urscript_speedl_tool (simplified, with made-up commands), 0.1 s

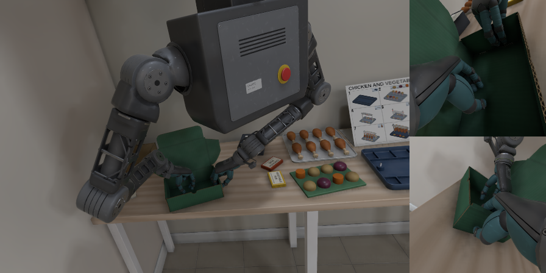R -44 654 870, -23 97 2, -97 -23 8, 5, tips 16 47 119, 24 65 126, 6 69 127, -10 43 54. L -202 662 897, 0 100 0, -78 0 -63, 23, tips 15 -28 124, 24 -66 125, 6 -66 125, -10 -40 66. Base. Camera 680, -8 42 90, 98 18 0

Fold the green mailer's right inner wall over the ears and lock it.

right: speedl(in_tool([-0.008, 0.007, 0.006, 0.07, -0.01, 0.03]), a=5)
right: rq_move(254)
right: set_thumb([0.000, 0.000, 0.000])
right: set_index([0.000, 0.000, 0.000])
right: set_middle([0.000, 0.000, 0.000])
right: set_ring([0.000, 0.000, 0.000])
left: speedl(in_tool([0.000, 0.000, 0.000, 0.00, 0.00, 0.00]), a=5)
left: rq_move(191)
left: set_thumb([0.000, 0.000, 0.000])
left: set_index([0.000, 0.000, 0.000])
left: set_middle([0.000, 0.000, 0.000])
left: set_ring([0.000, 0.000, 0.000])
set_base([0.000, 0.000, 0.00])
